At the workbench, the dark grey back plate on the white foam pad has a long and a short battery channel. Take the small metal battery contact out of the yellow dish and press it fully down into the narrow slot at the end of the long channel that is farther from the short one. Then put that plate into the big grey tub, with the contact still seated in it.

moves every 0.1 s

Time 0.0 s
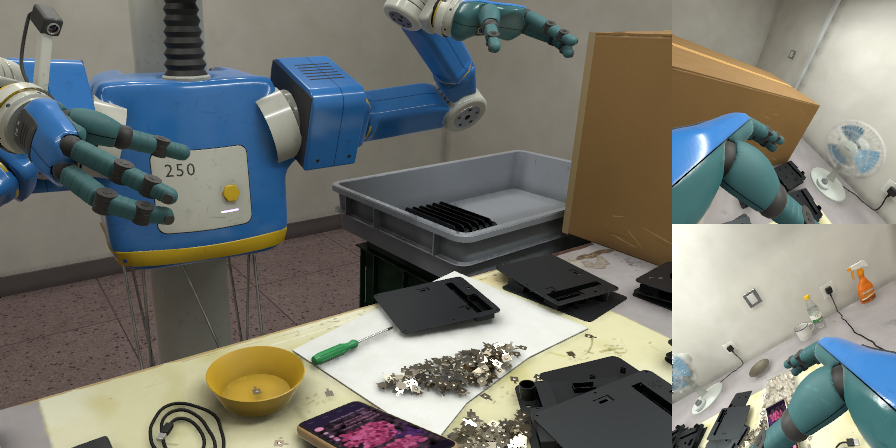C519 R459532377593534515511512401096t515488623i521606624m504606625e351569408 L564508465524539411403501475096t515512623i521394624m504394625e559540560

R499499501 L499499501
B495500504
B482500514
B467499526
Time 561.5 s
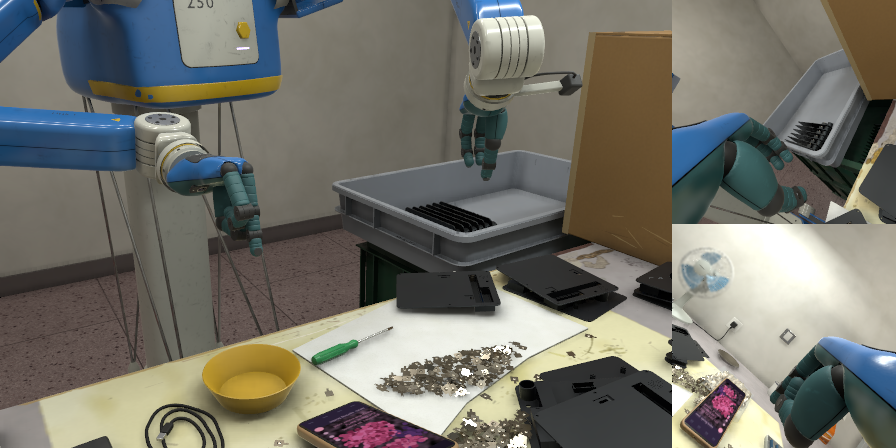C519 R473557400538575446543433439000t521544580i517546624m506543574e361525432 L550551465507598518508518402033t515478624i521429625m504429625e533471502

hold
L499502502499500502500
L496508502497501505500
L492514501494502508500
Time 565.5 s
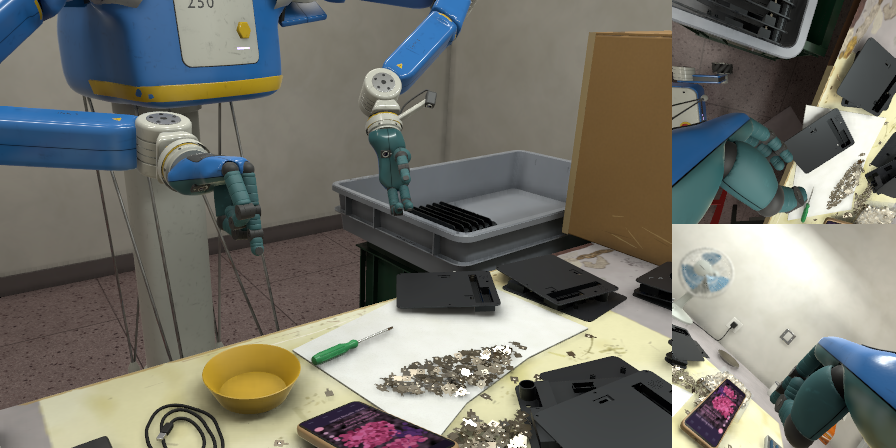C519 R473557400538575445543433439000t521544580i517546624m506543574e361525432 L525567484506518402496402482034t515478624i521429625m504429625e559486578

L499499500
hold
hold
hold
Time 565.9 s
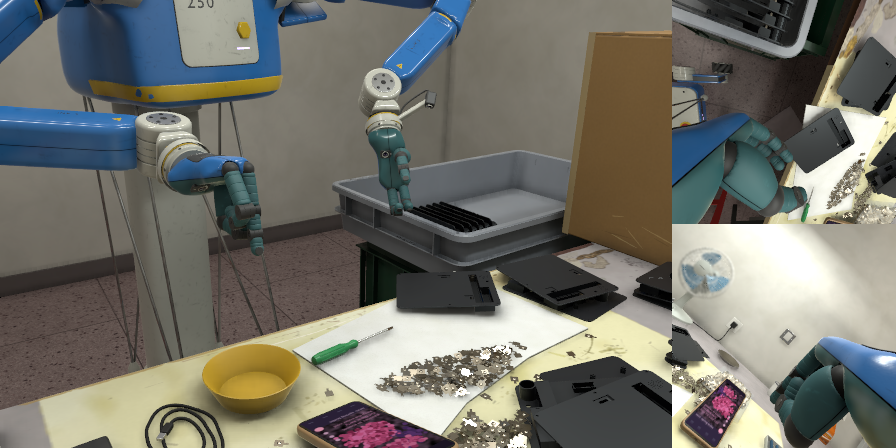C519 R473557400538575445543433439000t521544580i517546624m506543574e361525432 L524567484506518402496402482034t515478624i521429625m504429625e559486577

L499498500
hold
hold
hold
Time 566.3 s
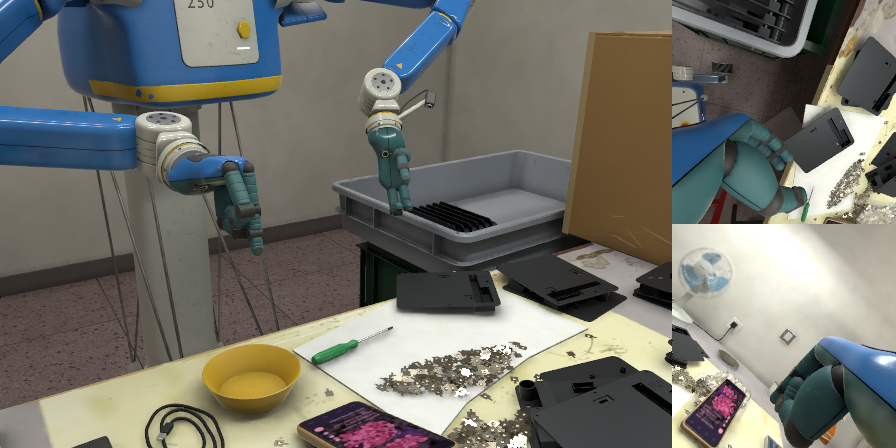C519 R473557400538575445543433439000t521544580i517546624m506543574e361525432 L524567484506518402496402482034t515478624i521429625m504429625e559486577

hold
hold
hold
hold
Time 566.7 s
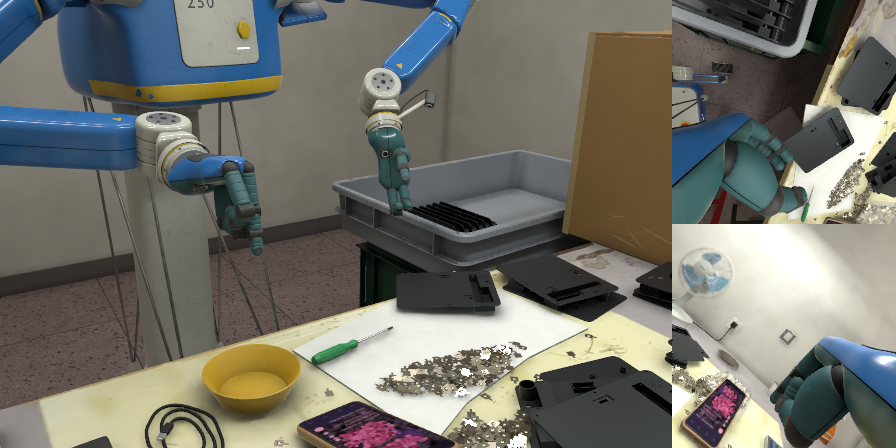C519 R473557400538575445543433439000t521544580i517546624m506543574e361525432 L524567484506518402496402482034t515478624i521429625m504429625e559486577

hold
hold
hold
hold
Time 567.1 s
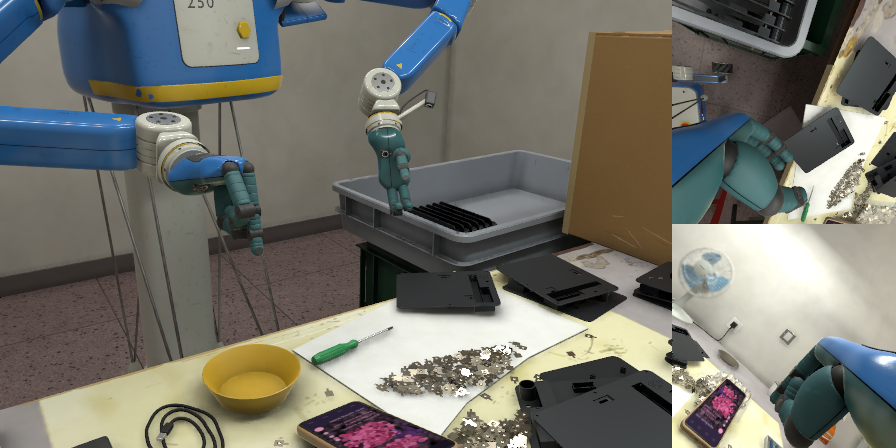C519 R473557400538575445543433439000t521544580i517546624m506543574e361525432 L524567484506518402496402482034t515478624i521429625m504429625e559486577

hold
hold
hold
hold
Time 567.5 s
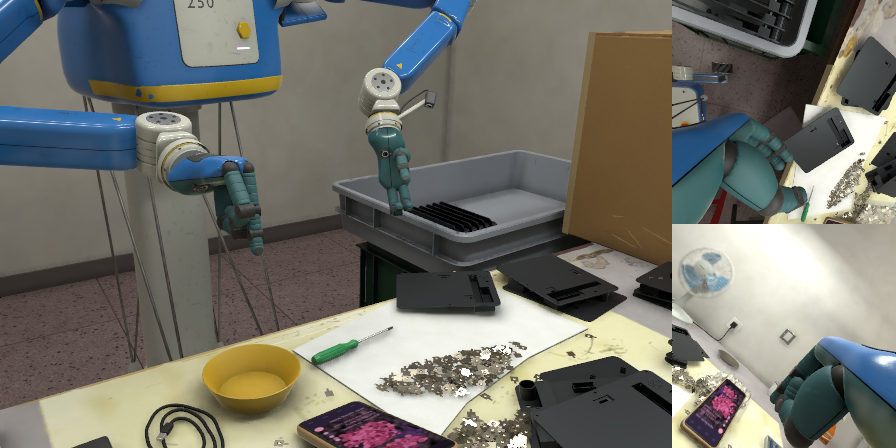C519 R473557400538575445543433439000t521544580i517546624m506543574e361525432 L524567484506518402496402482034t515478624i521429625m504429625e559486577

hold
hold
hold
hold
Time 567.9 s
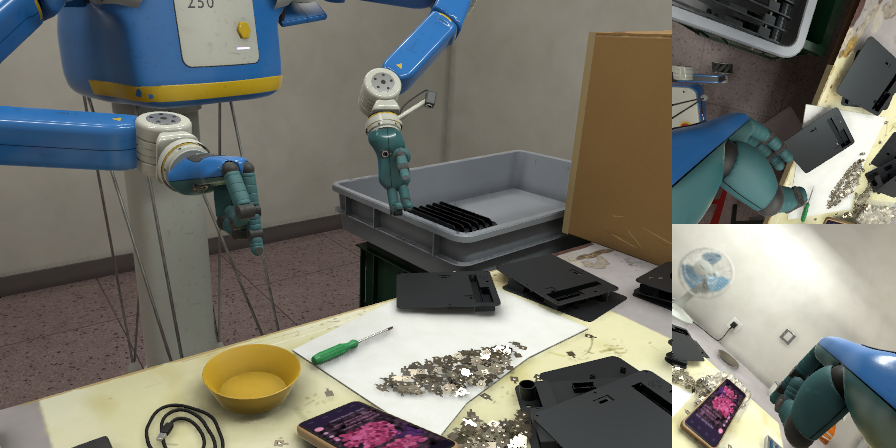C519 R473557400538575445543433439000t521544580i517546624m506543574e361525432 L524567484506518402496402482034t515478624i521429625m504429625e559486577

hold
hold
hold
hold
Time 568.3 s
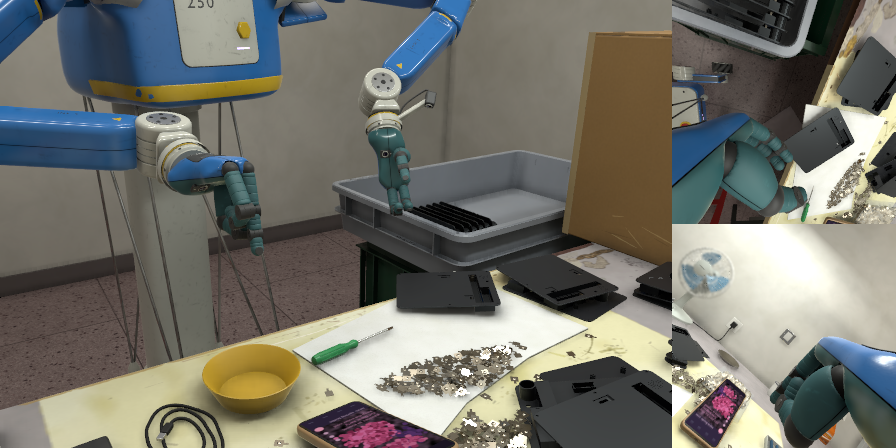C519 R473557400538575445543433439000t521544580i517546624m506543574e361525432 L524567484506518402496402482034t515478624i521429625m504429625e559486577

hold
hold
hold
hold
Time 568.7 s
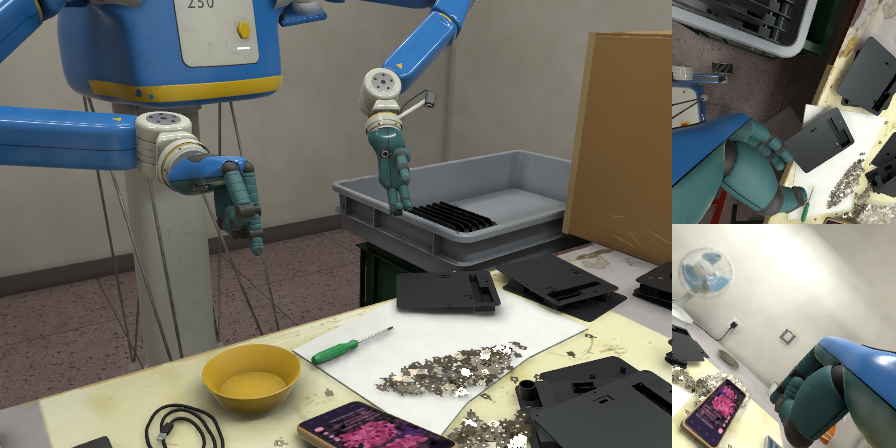C519 R473557400538575445543433439000t521544580i517546624m506543574e361525432 L524567484506518402496402482034t515478624i521429625m504429625e559486577

L500509501499500500500
L500520500498500500500
L500533500497501499500
L500541500497501498500
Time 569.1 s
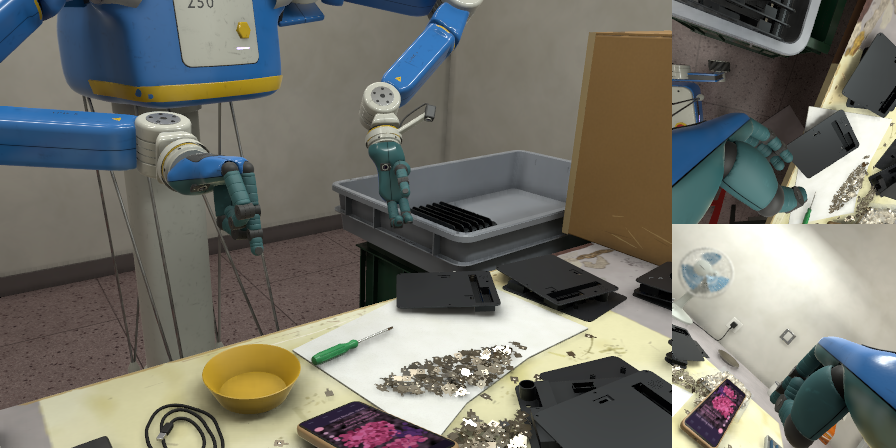C519 R473557400538575445543433439000t521544580i517546624m506543574e361525432 L525574483506515401495401485034t515478624i521429625m504429625e558493577

L500545500496501498500
L500545499496501499500
L500540496497501499500
L500533490498501499500
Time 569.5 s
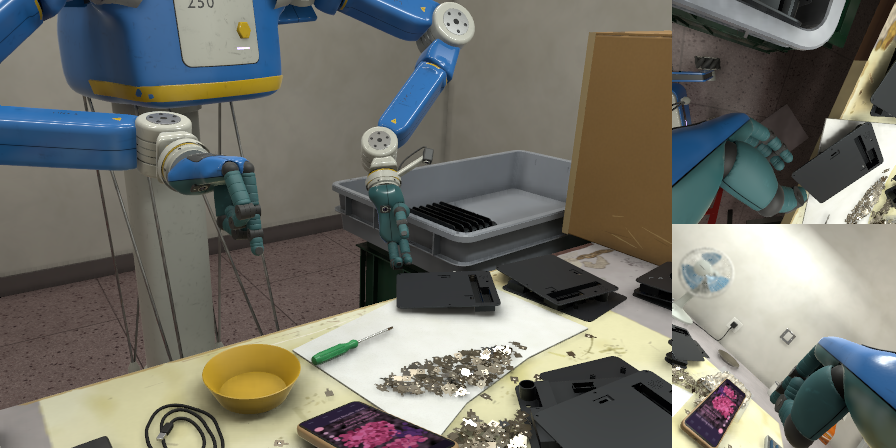C519 R473557400538575445543433439000t521544580i517546624m506543574e361525432 L525592482504510401493401490034t515478624i521429625m504429625e553509577

L500520485
L500509483
L501502484
L500499487
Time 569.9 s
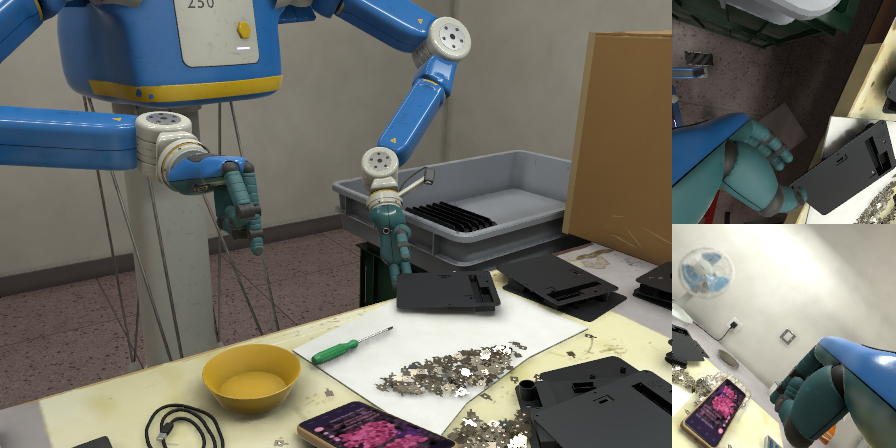C519 R473557400538575445543433439000t521544580i517546624m506543574e361525432 L525598476504509400493401491034t515478624i521429625m504429625e551514571

L500498489
L500499489
L500499489
L500499490
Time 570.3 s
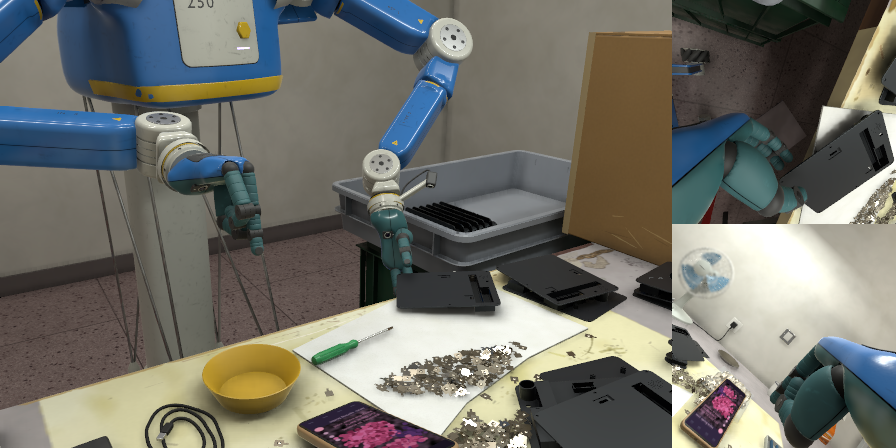C519 R473557400538575445543433439000t521544580i517546624m506543574e361525432 L525598471504509401493401491034t515478624i521429625m504429625e552515567

L500499494
L500499498499500500500
hold
hold
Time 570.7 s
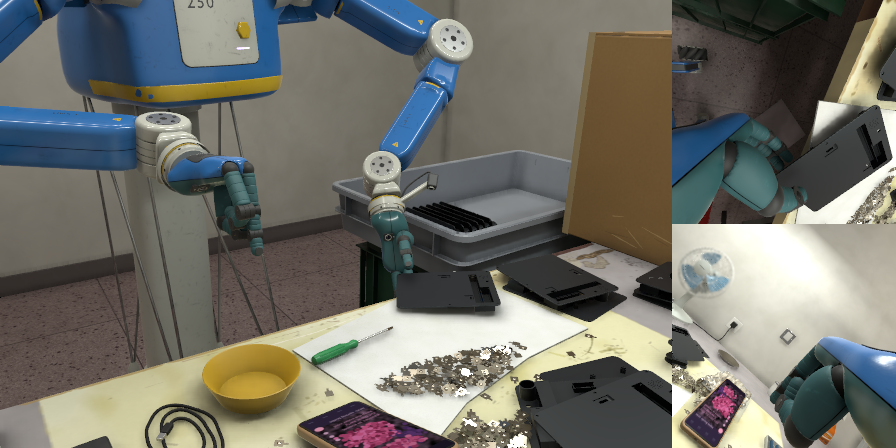C519 R473557400538575445543433439000t521544580i517546624m506543574e361525432 L525598469504509400493401491034t515478624i521429625m504429625e551515566

hold
hold
hold
hold
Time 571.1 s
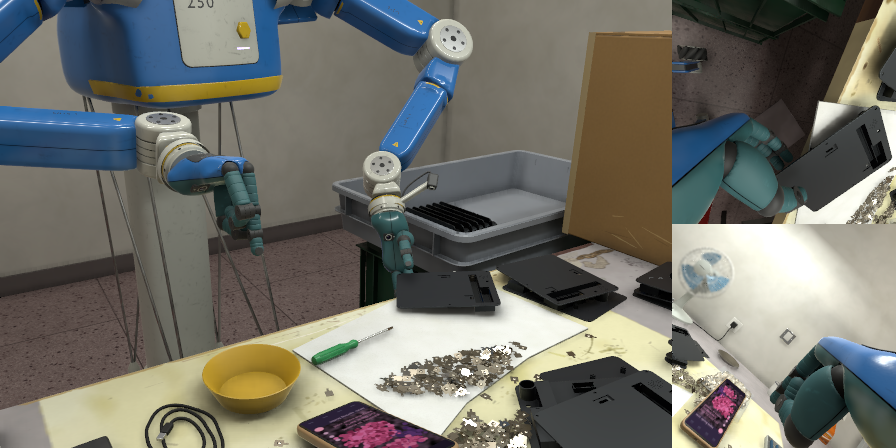C519 R473557400538575445543433439000t521544580i517546624m506543574e361525432 L525598469504509400493401491034t515478624i521429625m504429625e551515566

hold
hold
hold
hold
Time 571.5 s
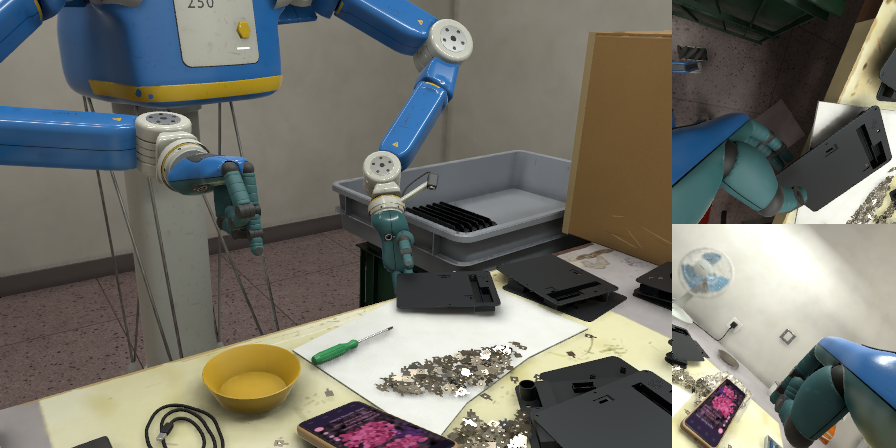C519 R473557400538575445543433439000t521544580i517546624m506543574e361525432 L525598469504509400493401491034t515478624i521429625m504429625e551515566

hold
L500499500t500496500i500503500m500503500
L501499499t500495500i500504500m500505500
Lt500495500i500504500
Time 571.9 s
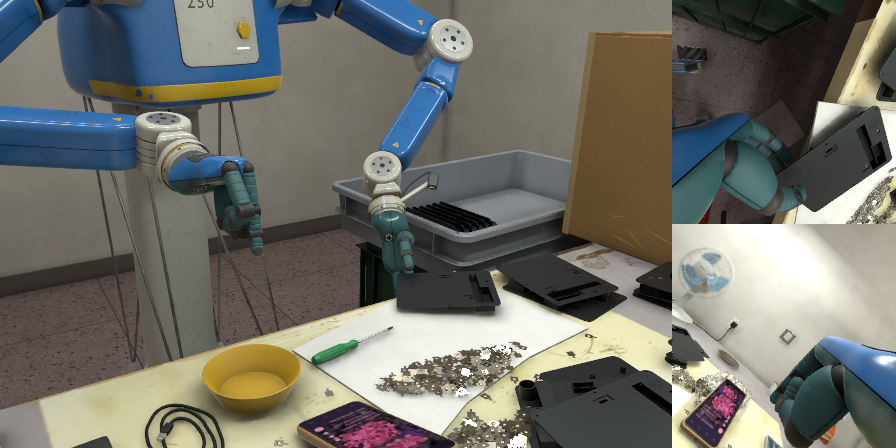C519 R473557400538575445543433439000t521544580i517546624m506543574e361525432 L526598469504509400493401491028t515475624i521432625m504432625e551515566

L500498500t500496500i500504500m500505500
Lt500496500i500504500m500505500
Lt500496500i500504500m500505500
Lt500496500i500504500m500505500
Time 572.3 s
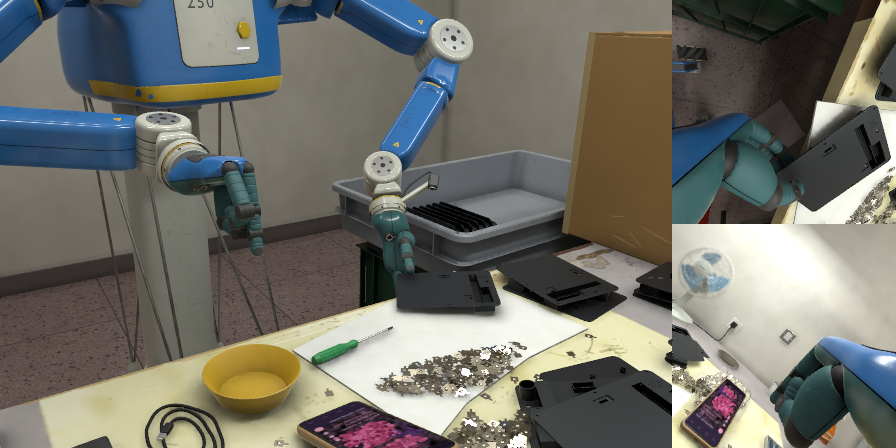C519 R473557400538575445543433439000t521544580i517546624m506543574e361525432 L526598469504508400493401491018t515470624i521436625m504438625e551515566

Lt500496500i500504500m500505500
Lt500496500i500504500m500505500
Lt500496500i500505500m500505500
Lt500496500i500505500m500505500
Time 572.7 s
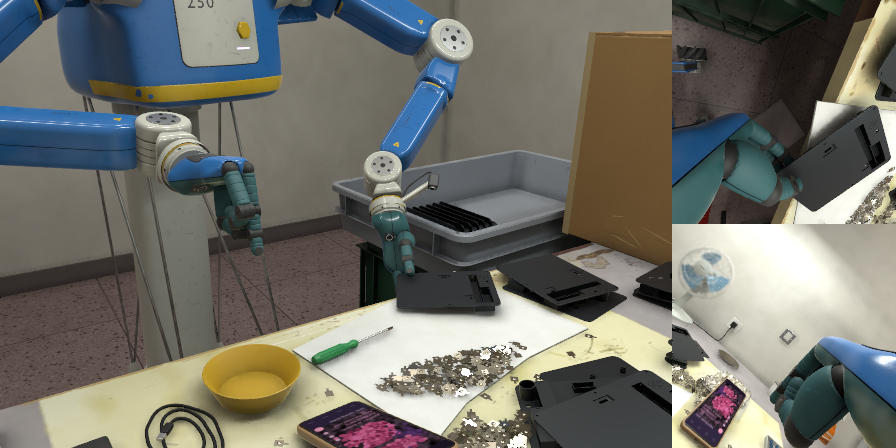C519 R473557400538575445543433439000t521544580i517546624m506543574e361525432 L526598469504508400493401491008t515465624i521441625m504444625e551515566

Lt500496500i500505500m500505500
Lt500496500i500505500m500504500
Lt500496500i500505500
Lt500494498i500503499m500502499
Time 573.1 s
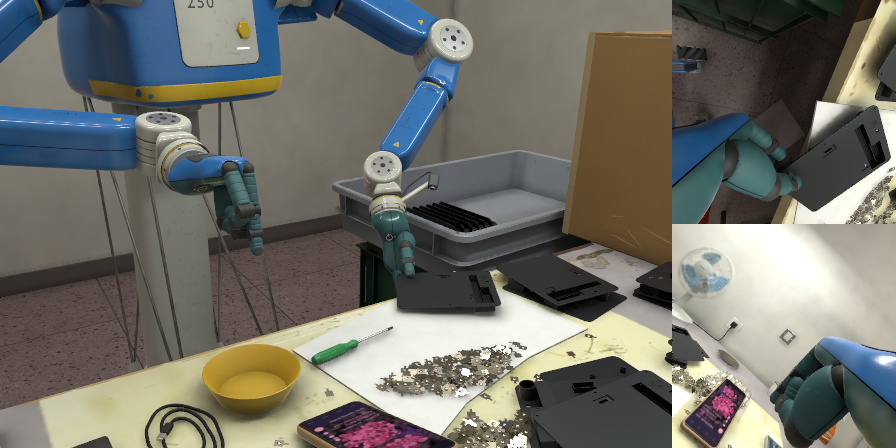C519 R473557400538575445543433439000t521544580i517546624m506543574e361525432 L526598469504508400493401491000t515462625i521447626m504448626e551515566

Lt502482493i499510495m500506496
Lt503472486i499516491m500510494
Lt504471485i499518490m501511493
Li500519491m501512494
